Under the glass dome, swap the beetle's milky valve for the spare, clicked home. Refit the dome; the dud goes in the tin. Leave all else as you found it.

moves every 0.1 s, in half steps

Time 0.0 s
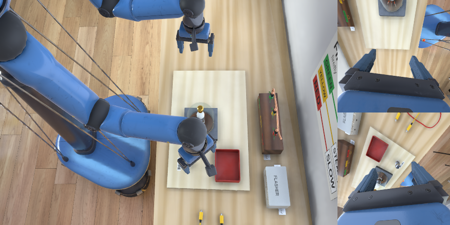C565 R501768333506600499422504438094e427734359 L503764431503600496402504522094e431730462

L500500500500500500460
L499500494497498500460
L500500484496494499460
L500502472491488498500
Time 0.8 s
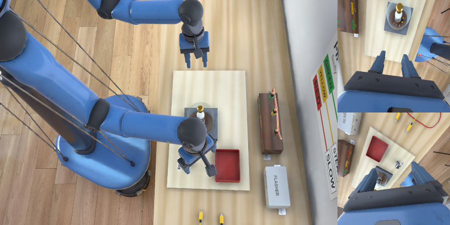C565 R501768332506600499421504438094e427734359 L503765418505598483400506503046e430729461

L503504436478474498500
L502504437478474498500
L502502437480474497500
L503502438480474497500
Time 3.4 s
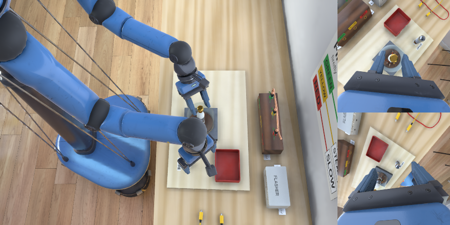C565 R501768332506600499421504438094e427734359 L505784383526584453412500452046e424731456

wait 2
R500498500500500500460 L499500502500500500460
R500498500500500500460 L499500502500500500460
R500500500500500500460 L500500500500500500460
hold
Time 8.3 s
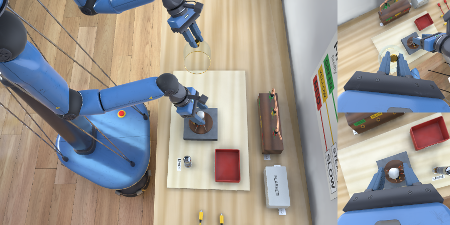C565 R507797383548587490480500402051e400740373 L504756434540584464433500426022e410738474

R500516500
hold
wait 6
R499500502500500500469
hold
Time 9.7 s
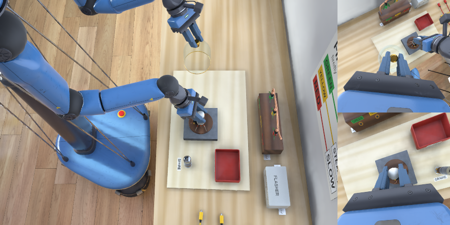C565 R507800383548587490480500402027e401740373 L504756434540584464433500426022e410738474

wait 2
R500494500500500500492
R500484500
R500470500
R500454500
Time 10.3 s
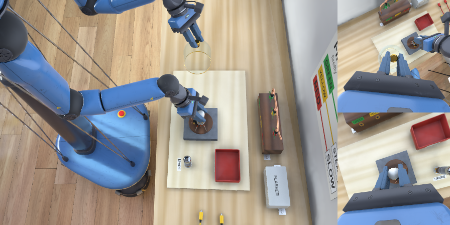C565 R507799383547587490480500402027e401741373 L505756434540584464433500426022e410738474

R504458488500502497500
R511476470500506500500
R526488449500510500500
R538496430500516500500
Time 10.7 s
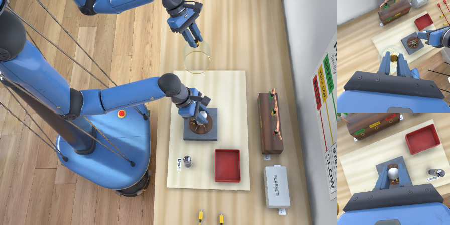C565 R510791377548587488476500403026e403740373 L504755434540584464433500426022e410738474

R545498415500520500500
R544498410500520500500
R544498410498520499500
R545498408497522500500
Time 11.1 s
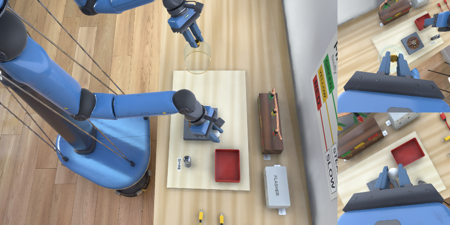C565 R519792360546587483463501407026e413739371 L505756434540584464433500426022e410738474

R542504413499520502500
R534512425500516500500
R525524446498512499500
R514538473498508499500
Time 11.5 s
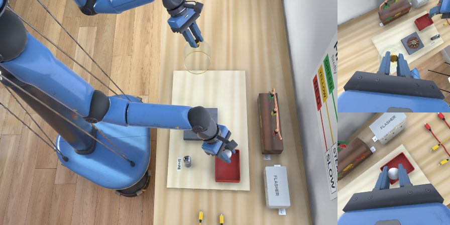C565 R528794342543587476451500413026e424736367 L504756434540584464433500426022e410738474

R503538490
R500526497
R499512502
R499504502
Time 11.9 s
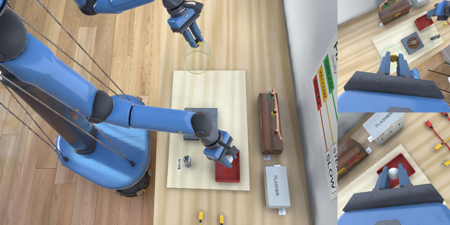C565 R529801340543587475449500414026e426735366 L504756434540584464433500426022e410738474

hold
hold
hold
R499512502
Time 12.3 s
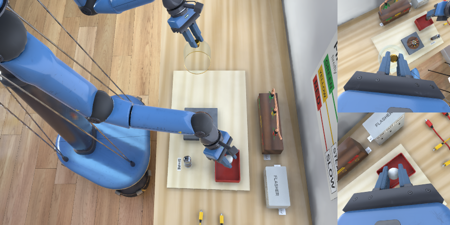C565 R529801340543587475449500414026e426735367 L504756434540584464433500426022e410738474

R499526502
R500534503
R499532502
R499524502
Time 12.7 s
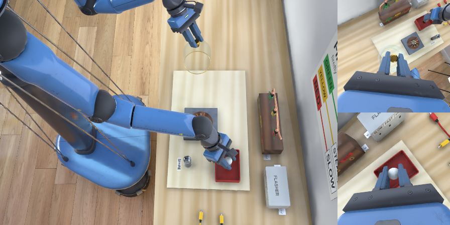C565 R529809340542587475449500414026e428734366 L504756434540584464433500426022e410738474

R498514499
hold
hold
R499498502
hold
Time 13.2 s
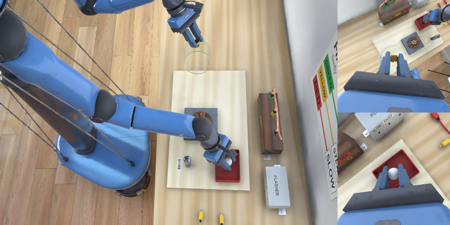C565 R529810340543587475449500414026e429734366 L504756434540584464433500426022e410738474

R500500500500500500525
hold
hold
hold
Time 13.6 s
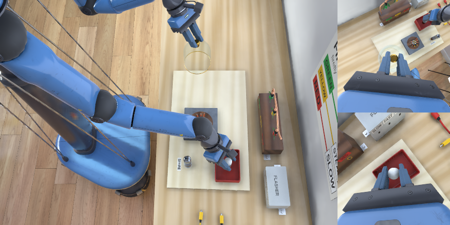C565 R529810340543587475449500414037e429734366 L504756434540584464433500426022e410738474

hold
hold
R497496500
R492484504
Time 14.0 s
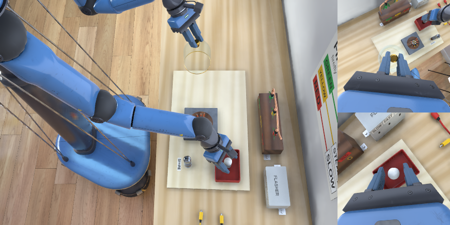C565 R529810340543587475449500414051e429734366 L504756434540584464433500426022e410738474

R484470510
R475448516
R462432518
R443436516502500501500
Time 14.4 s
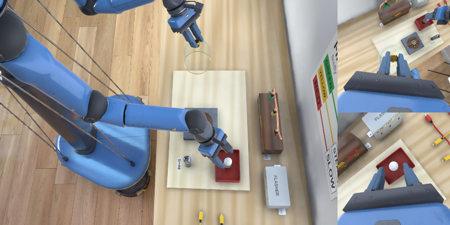C565 R523799343543587475449500414051e420737368 L504756434540584464433500426022e410738474

R427450511
R411470503502502504500
R401488495
R408498493502502504500
